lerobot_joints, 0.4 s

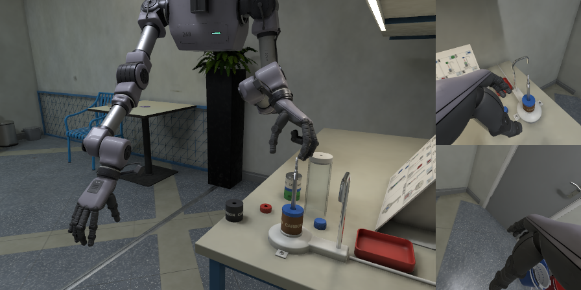R joints 39 -6 19 164 22 -165, 618 -82 786, 0 0 -100, 100 0 0, 96, tips 15 -12 123, 26 105 124, 5 106 125, -16 106 122, -40 102 103. L joints -4 8 113 -22 -78 81, 464 383 1013, 38 -13 -91, -32 -95 0, 63, tips 15 -8 124, 24 -85 126, 5 -86 126, -11 -40 66, -27 -37 59. Torso joints 601. Base. Camera 1162 443 1226, -91 -32 -28, -33 94 0
{"right_j1.pos": 39.3, "right_j2.pos": -5.8, "right_j3.pos": 18.9, "right_j4.pos": 164.1, "right_j5.pos": 21.9, "right_j6.pos": -165.0, "right_grip.pos": 100, "right_thumb_x.pos": 15.0, "right_thumb_y.pos": -12.0, "right_thumb_z.pos": 123.1, "right_index_x.pos": 25.9, "right_index_y.pos": 105.4, "right_index_z.pos": 124.4, "right_middle_x.pos": 5.0, "right_middle_y.pos": 106.3, "right_middle_z.pos": 125.3, "right_ring_x.pos": -16.1, "right_ring_y.pos": 106.2, "right_ring_z.pos": 121.7, "right_little_x.pos": -39.7, "right_little_y.pos": 102.0, "right_little_z.pos": 103.2, "left_j1.pos": -3.8, "left_j2.pos": 8.4, "left_j3.pos": 113.2, "left_j4.pos": -21.5, "left_j5.pos": -78.3, "left_j6.pos": 80.8, "left_grip.pos": 66, "left_thumb_x.pos": 14.7, "left_thumb_y.pos": -7.5, "left_thumb_z.pos": 124.5, "left_index_x.pos": 24.0, "left_index_y.pos": -85.4, "left_index_z.pos": 125.6, "left_middle_x.pos": 5.0, "left_middle_y.pos": -86.1, "left_middle_z.pos": 125.6, "left_ring_x.pos": -11.3, "left_ring_y.pos": -40.1, "left_ring_z.pos": 66.1, "left_little_x.pos": -27.0, "left_little_y.pos": -37.5, "left_little_z.pos": 59.1, "t1.pos": 601.4, "forward.pos": 0.0, "left.pos": 0.0, "turn_left.pos": 0.0}

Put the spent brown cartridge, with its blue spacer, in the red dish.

{"right_j1.pos": 39.2, "right_j2.pos": -5.8, "right_j3.pos": 19.0, "right_j4.pos": 164.3, "right_j5.pos": 22.0, "right_j6.pos": -165.2, "right_grip.pos": 100, "right_thumb_x.pos": 15.0, "right_thumb_y.pos": -12.0, "right_thumb_z.pos": 123.1, "right_index_x.pos": 25.9, "right_index_y.pos": 105.4, "right_index_z.pos": 124.4, "right_middle_x.pos": 5.0, "right_middle_y.pos": 106.3, "right_middle_z.pos": 125.3, "right_ring_x.pos": -16.1, "right_ring_y.pos": 106.2, "right_ring_z.pos": 121.8, "right_little_x.pos": -39.7, "right_little_y.pos": 102.0, "right_little_z.pos": 103.2, "left_j1.pos": 4.2, "left_j2.pos": 9.4, "left_j3.pos": 90.3, "left_j4.pos": -21.4, "left_j5.pos": -64.2, "left_j6.pos": 84.3, "left_grip.pos": 66, "left_thumb_x.pos": 15.2, "left_thumb_y.pos": -8.0, "left_thumb_z.pos": 124.4, "left_index_x.pos": 24.1, "left_index_y.pos": -84.8, "left_index_z.pos": 125.6, "left_middle_x.pos": 5.0, "left_middle_y.pos": -86.5, "left_middle_z.pos": 125.6, "left_ring_x.pos": -11.4, "left_ring_y.pos": -40.3, "left_ring_z.pos": 65.4, "left_little_x.pos": -27.3, "left_little_y.pos": -37.3, "left_little_z.pos": 58.7, "t1.pos": 601.4, "forward.pos": 0.0, "left.pos": 0.0, "turn_left.pos": 0.0}
